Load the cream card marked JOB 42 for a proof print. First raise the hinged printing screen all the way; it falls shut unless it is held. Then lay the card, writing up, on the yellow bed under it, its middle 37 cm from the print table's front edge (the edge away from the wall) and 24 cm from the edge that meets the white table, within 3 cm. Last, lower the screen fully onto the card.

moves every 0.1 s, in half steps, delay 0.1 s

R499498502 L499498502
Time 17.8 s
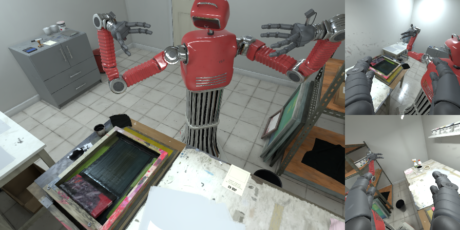C543 R457582463578517440438534429126t518426647i518574647m482574647r482426647e412652485 L591579439402517509507488599126t518574647i518426647m482426647r482574647e662637476

R508480494502490489500t500504500i500496500m500496500r500504500 L500516497506494500500t500496500i500504500m500504500r500496500
R520452480504476471500t500507500i500493500m500493500r500507500 L499542489516484500500t500493500i500508500m500508500r500492500
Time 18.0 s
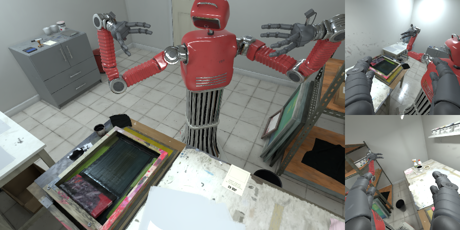C543 R458582463579516440439535429126t518426647i518574647m482574647r482426647e412652485 L591579439402517509507488599126t518574647i518426647m482426647r482574647e662637476

R525436469505468461500t500510500i500490500m500490500r500510500 L499560483521478500500t500490500i500510500m500510500r500490500
R523432462506466457500t500510500i500490500m500490500r500510500 L499564480523476501500t500492500i500505500m500505500r500495500
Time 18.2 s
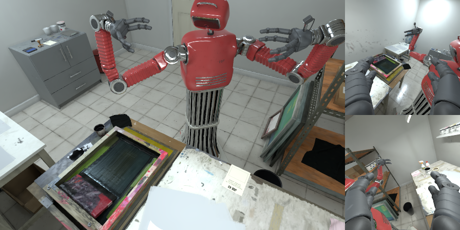C543 R460575460586507450452543424121t518432647i518568647m482568647r482432647e413652484 L591585437401517503500481598120t518568647i518432647m482432647r482568647e664641478

R517434456507470453500t500509500i500490500m500490500r500510500 L496564480523476501500t500491502i500515503m500515503r500485503
R511436451509474450500t500506500i500490500m500490500r500510500 L496564483523476501500t500504500i500501500m500501500r500499500
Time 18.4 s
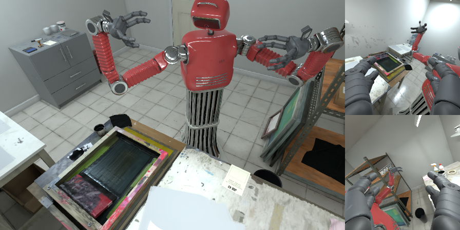C543 R463568456592494461470552420107t518438647i518561647m482561647r482439647e413653483 L590593435401516495490472595111t518563647i518436647m482436647r482564647e667647482

R503442445511478451500t500505500i500489500m500489500r500511500 L499562483521478500500t500503499i500502499m500502499r500498499
R497448434514482451500t500505500i500489500m500489500r500511500 L499560483521478500500t500500499
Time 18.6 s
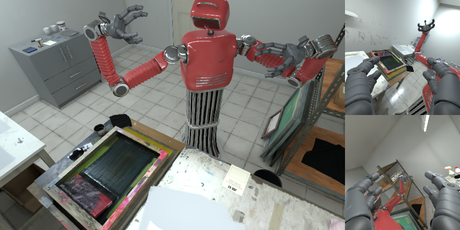C543 R464561450593478469488560421097t518443647i518555647m482555647r482445647e415654480 L590600432402517487482464591107t518563648i518441648m482441648r482559648e670652486

R491454425518486449500t500507500i500489500m500489500r500511500 L496560483523478501500t500496500i500501500m500501500r500499500
R487462414519490448500t500508500i500489500m500489500r500511500 L496564483523476501500t500480502i500526501m500526501r500474501
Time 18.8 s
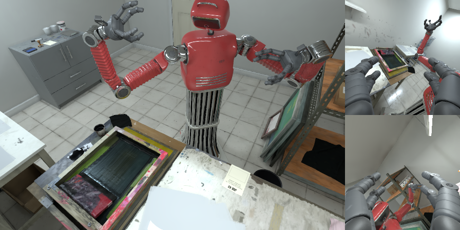C543 R463555443589463473504565424087t518446647i518549647m482549647r482451647e417655478 L590607430404518481475456586107t518563647i518440647m482440647r482560647e672655490

R485474407521496449500t500508500i500489500m500489500r500511500 L497562482521476500500t500498500i500499500m500499500r500501500
R484488400525500450500t500508500i500489500m500489500r500511500 L497562482521476500500t500503499
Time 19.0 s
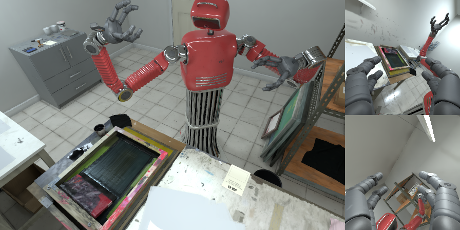C543 R462551433582449473519568430075t518451647i518542647m482542647r482458647e420658474 L590614428406519474467449579085t518553648i518452648m482452648r482548648e675658494

R481502398528502453500t500508500i500488500m500488500r500512500 L496560483523478501500
R480514392531506455500t500508500i500488500m500488500r500512500 L496564483524476500500
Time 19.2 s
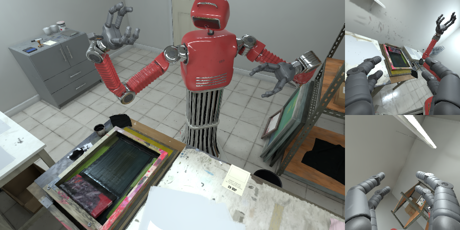C543 R460550421571438467532571437064t518456647i518536647m482536647r482464647e423661472 L589621425408522467461442571100t518559647i518443648m482443648r482557648e676661497

R483528395531508461500t500509500i500488500m500488500r500512500 L496560480521476500500
R485544396533510462500t500510500i500488500m500488500r500512500 L497562482521476500500
